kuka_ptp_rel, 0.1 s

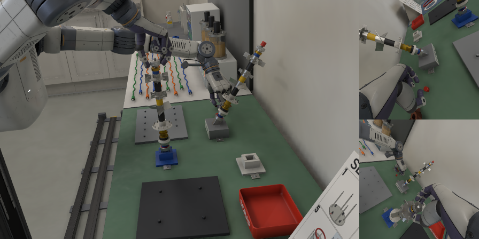R joints 125 25 -103 115 84 -64 72, 473 17 327, 0 -1 -100, 92 40 0, 32, tips 15 23 124, 24 71 125, 6 70 125, -10 41 60, -21 39 55. L joints 74 33 -87 38 124 -64 -78, 689 282 42, 0 0 -100, -34 94 0, 9, tips 17 -30 107, 18 -64 108, 7 -43 74, -10 -40 66, -21 -39 59. Torso joints 653. Camera 491 -976 612, 3 90 -43, 99 -8 -9

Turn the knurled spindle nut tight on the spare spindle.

R: PTP_REL {A1 -2.91, A2 1.75, A3 2.13, A4 -1.77, A5 4.68, A6 2.39, A7 -14.23}
R: GRIP(31.7)
L: GRIP(8.9)
